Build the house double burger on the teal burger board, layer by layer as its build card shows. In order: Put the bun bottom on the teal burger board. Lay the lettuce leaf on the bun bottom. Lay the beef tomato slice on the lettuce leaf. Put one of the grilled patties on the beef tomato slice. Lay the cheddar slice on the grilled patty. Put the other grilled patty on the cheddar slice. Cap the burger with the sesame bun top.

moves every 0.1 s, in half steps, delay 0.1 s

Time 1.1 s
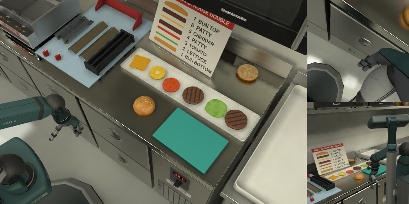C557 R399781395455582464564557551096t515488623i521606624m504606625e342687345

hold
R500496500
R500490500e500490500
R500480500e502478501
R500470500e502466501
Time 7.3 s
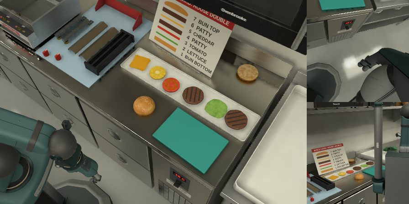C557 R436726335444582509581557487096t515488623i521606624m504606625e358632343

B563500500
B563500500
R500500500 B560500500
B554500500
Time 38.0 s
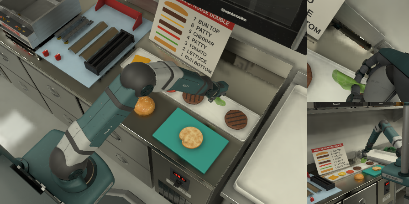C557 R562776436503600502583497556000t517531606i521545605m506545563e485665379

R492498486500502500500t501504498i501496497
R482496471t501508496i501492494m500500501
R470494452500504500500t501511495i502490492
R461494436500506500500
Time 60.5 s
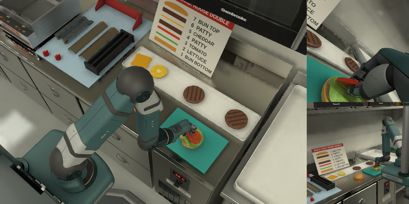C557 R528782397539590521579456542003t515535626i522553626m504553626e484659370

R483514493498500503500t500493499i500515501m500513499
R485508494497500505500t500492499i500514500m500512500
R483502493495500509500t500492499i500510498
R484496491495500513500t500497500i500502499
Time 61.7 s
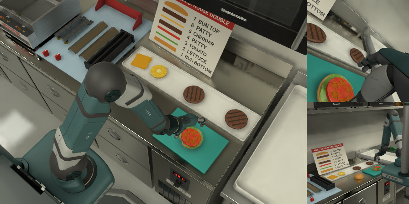C557 R529771396510599506589488545096t515488623i521607623m504606624e468643360

R509488501497500505500
hold
hold
hold
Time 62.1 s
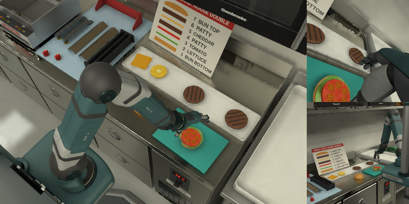C557 R530769396507600504589492545096t515484621i521610621m504611622e465641359

R503504518500496500500m500500501
R507506539500492500500
R513510561499488502500
R515514578499486502500
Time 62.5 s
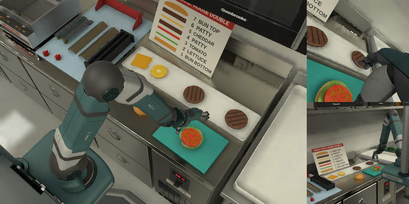C557 R532770402507600503587493549096t515483620i521610621m504611623e467643361

R518516593499484502500
R519518603499484502500
R518518608498484503500
R517518610499486502500
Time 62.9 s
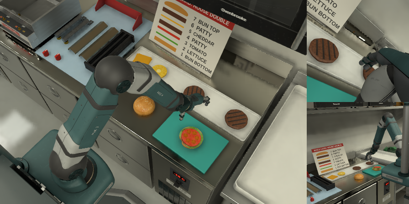C557 R535774422504600502581495559096t515483620i521610621m504611623e472649370

R518518608501486503500
R518516605499488502500
R516516597499488502500
R515514582500490500500
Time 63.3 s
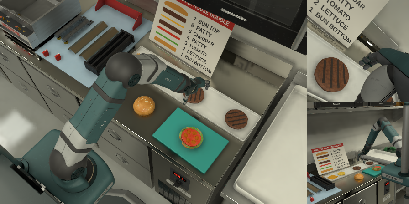C557 R539778445501600501574498567096t515483620i521610621m504611623e476658382

R511510562500494500500
R505506540
R502502520
R500500507501500498500
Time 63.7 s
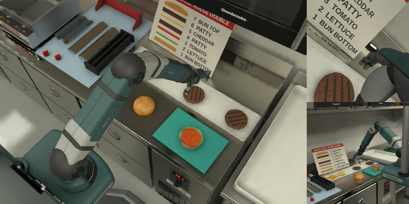C557 R541780456500600501571499570096t515483620i521610621m504611623e478666388

hold
hold
R500514500
R499530502501500498500
R499544502502500497500
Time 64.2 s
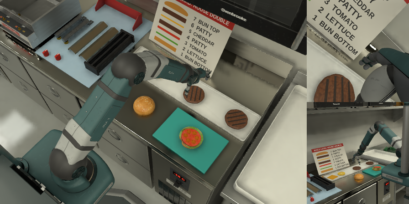C557 R541780457501600501571498570096t515483620i521610621m504611623e478667389

R499552502
R499548502501500498500
R499542502
R499534502501500498500
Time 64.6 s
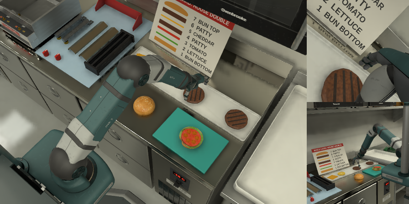C557 R541791457502600502571497570096t515483620i521610621m504611623e481673392

R500524500
R500514500
hold
Rt501501501
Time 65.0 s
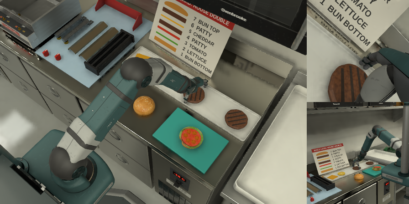C557 R541797458503600503571496570096t515483620i521610621m504611623e482677394

Rt501504502i500497502m500493502
Rt500512504i500491504m500487502
Rt500513504i500490504m500488502
Ri500490502m500493500
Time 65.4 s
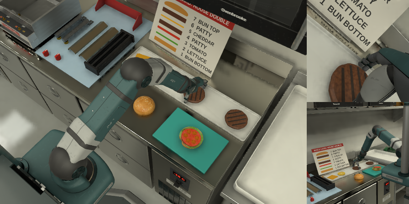C557 R541796458503600503571496570096t515486622i521605624m504603625e482677394

Ri500492500m500494500
Rt500510502i500494500
Rt500498500m500494501
Rt501503501i500495501m500497501
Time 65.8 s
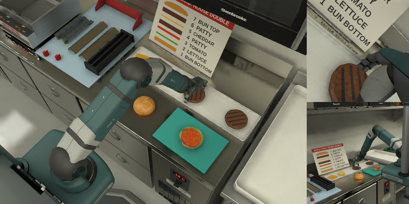C557 R541796458503600503571496570096t515487622i521598625m504600625e482677394

Rt500509503i500490501m500493501
hold
hold
R498504499
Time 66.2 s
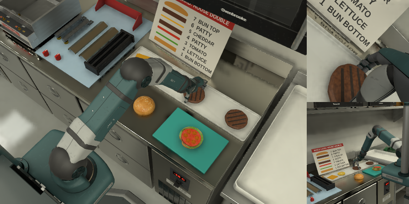C557 R541796458503600503571496570096t515486622i521595625m504597625e482677394

R498494499m500495500
R500484500
R500476500
R500470500
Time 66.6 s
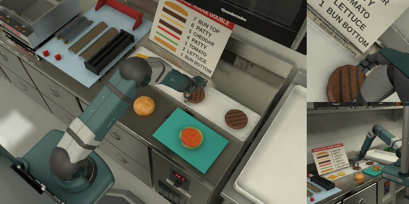C557 R541794458503600503571496570094t515486622i522594625m504596625e482676393

R500460500
R500450500
R500456500t500503501i500498500m500498500
R500468500t500502500i500506500m500502500
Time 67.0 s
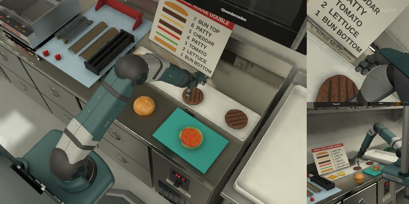C557 R541785458503600503571496570081t515495625i521588626m504593625e480670391

Rt500501499m500502500
R500496500
Rt500502499
R498500499t500499500
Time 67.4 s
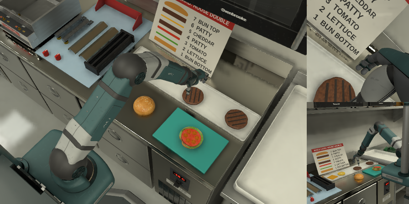C557 R541782457503600503571496570082t515497624i521594626m504594625e478668390

R490506490496500502500t500496500i500503500m500504500
R480510479494500506500t500490498i500510498m500511499
R466514467490500510500t500488496i500515496m500515497
R458518457488500514500m500512498
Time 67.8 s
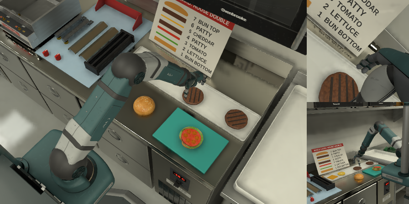C557 R538784454500600500571500571095t515491624i521600625m504601625e478667389

R459520460488500514500i500507498
R468522468490500510500
R481524482494500506500
R492528493
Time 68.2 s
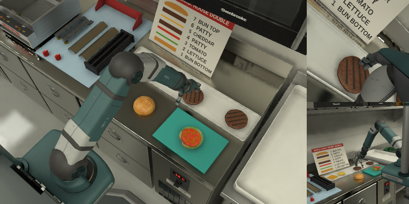C557 R530788446492599492570512570096t515484621i521610622m504610623e477664388

R504522505
R513512514
R515506518
R515506518m500502500
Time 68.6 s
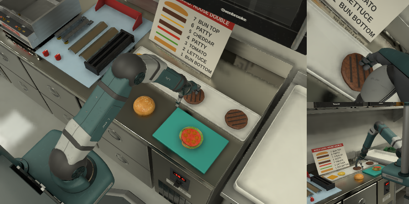C557 R531791447492599492570512570096t515484621i521610622m504609623e478667389

R509506512m500503500
R501504505
R499494502m500504499
R501482503501500498500
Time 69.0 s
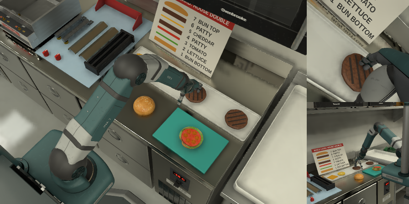C557 R533791449492599492570512570096t515484621i521610622m504610623e479669390

R510476510505500496500
R520478521507500492500m500499500
R531486530508500491500
R537494533509500492500
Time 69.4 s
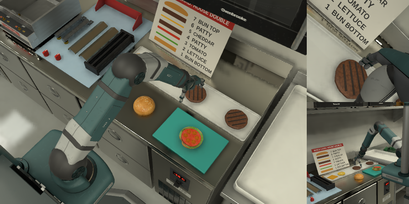C557 R536787452496600496571506571096t515484621i521610622m504612622e478667390

R532498528508500491500
R524498519506500494500
R511498509
hold
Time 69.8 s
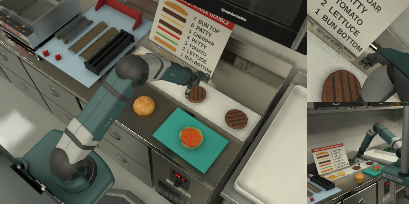C557 R542786458501600500571499571096t515484621i521610622m504611622e480671391

R500500500501500498500
R500500500
hold
R500502500
R499514497501500498500
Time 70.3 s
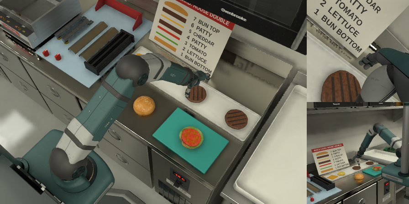C557 R542786458501600501571499571096t515484621i521610622m504611622e480671391

R500528496504500498500
R499534497
R499536497501500498500
R499532497
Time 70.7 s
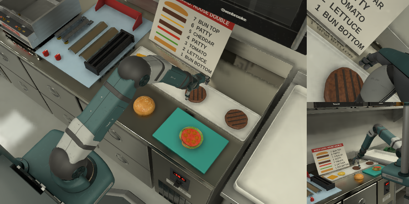C557 R542791458502600502571497570096t515484621i521610622m504611622e481674392

R499528497
R500514500
hold
R500502500
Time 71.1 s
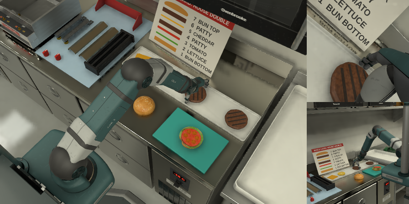C557 R542797457503600502571496570096t515483620i521610622m504611622e483678393

hold
Rt501503502i500495503m500496503
Rt500511504i500488504m500488503
R500500500499500502500i500488503m500488502
R500500500t500512503i500491501m500488501
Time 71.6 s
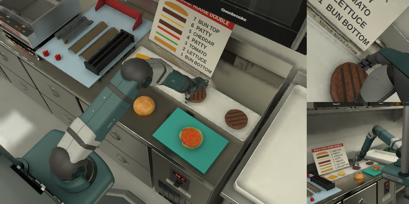C557 R542796457503600502571497570096t515486622i521602625m504605625e483678394

Ri500494500m500494500
Rt500497499m500494500
Ri500497501
Rt501500500i499496501m500498501
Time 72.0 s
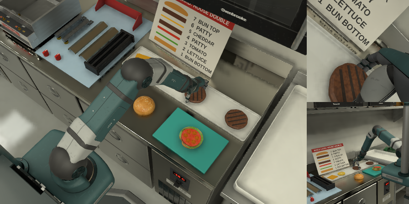C557 R542796457502600502571497570096t515486622i522598625m504600624e483677393

Rt500505502i499494501m500498501
hold
R500502500499500502500
R500502500498500503500t500506502
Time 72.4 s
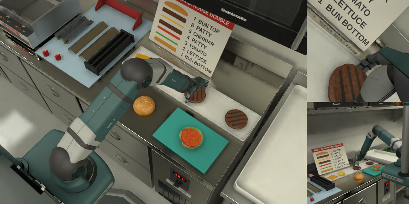C557 R542796457502600502571497570096t515486622i521597625m504599625e483677393

Ri500495501m500497501
hold
R500504500499500502500
Rm500497500
R498504499
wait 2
Rm500498500
Rt501503501i500501500m500502500
Rt501500500i500508499m500507500
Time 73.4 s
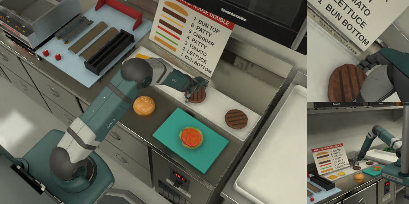C557 R543796458502600501571498570096t515486622i521597625m504599625e483678393

Rt500499499i500511497m500510499
Ri500510497m500510499
Ri500505498m500507498
Rm500505499
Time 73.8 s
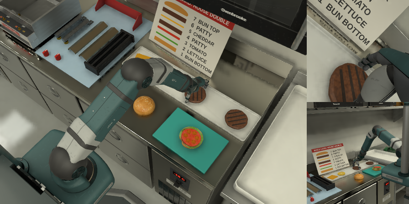C557 R542797457501600501571498570096t515486622i521608623m504609624e483678393

hold
R500500500m500499500
R498502496m500497501
R496504495
R498504496
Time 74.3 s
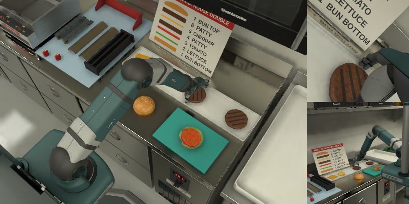C557 R542797457501600501571499570096t515485621i521609622m504612623e483678393

R499506497t501499500m500497501
Rm500496501
Rt500504502i500496502m500492502
R498504499t500505502m500493502
R498504499i500496502
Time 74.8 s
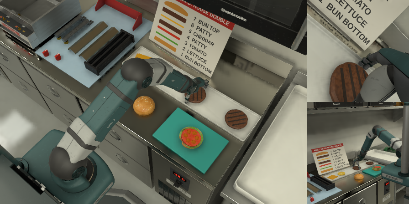C557 R542797457502600501571498570096t515485622i521608623m504611623e483677393

R498504499t500504501i500497501m500494501
hold
hold
R500504500t500504502i500494502m500499501
R500502500500500500500t500515504i500486502m500493502
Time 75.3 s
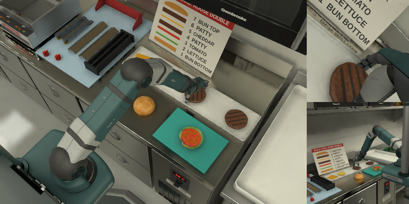C557 R542796457502600501571498570096t515488623i521604625m504607624e483677393

Rt500516504i500486502m500492502
Rt500513503i499490501m500494501
R498504499t500510503i499492501m500497500
Rt500509502
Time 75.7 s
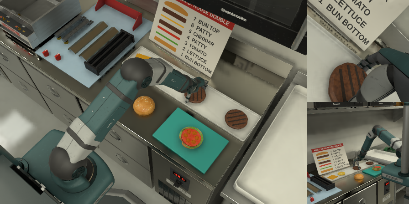C557 R542796457502600501571498570095t515491624i522599625m504603626e483677393

Rt500508502i500493501
hold
R500502500t500508502
Rt500507502
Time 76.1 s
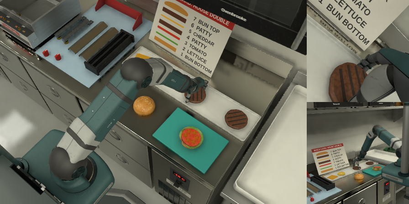C557 R542796457502600501571498570096t515490624i522599625m504602625e483677393

hold
hold
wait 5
R500498500
R500496500
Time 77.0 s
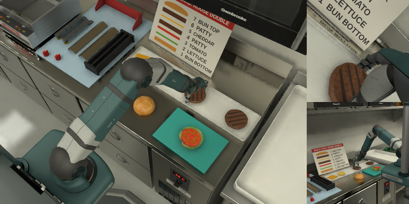C557 R542796457502600501571498570096t515490624i522599625m504602625e483677393

R500492500
R500488500
R500486500
R500484500
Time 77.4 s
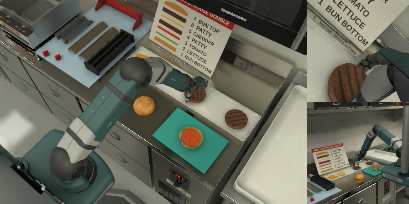C557 R542794457502600501571498570095t515490624i522599625m504601625e482676393

R500480500
R500476500
R500474500
R500474500
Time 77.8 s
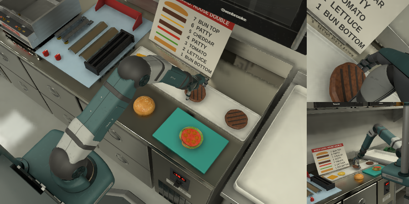C557 R542790457502600501571498570095t515490624i522599625m504601625e481673392

R500474500
R500474500
R500480500
R500486500
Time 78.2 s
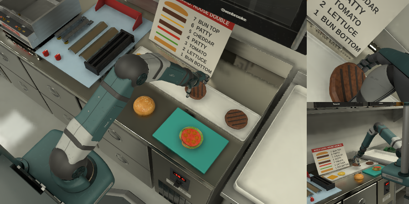C557 R542785457502600501571498570095t515491624i522599625m504601625e480670390

R500490500
R500494500
R500496500
hold
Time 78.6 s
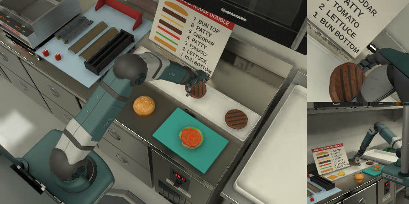C557 R542783457502600501571498570095t515491624i522599625m504601625e479668390

hold
hold
R498498492
R497496482500502500500
R495492469500504500500
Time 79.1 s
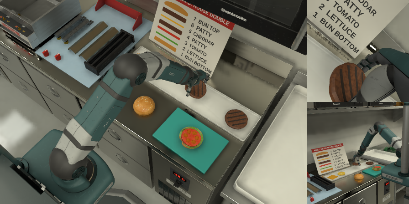C557 R542783456502600501571498570094t515491624i522599625m504601625e479668389

R494490459500506500500
R492490449500506500500
R490488441500506500500
R488486428500508500500
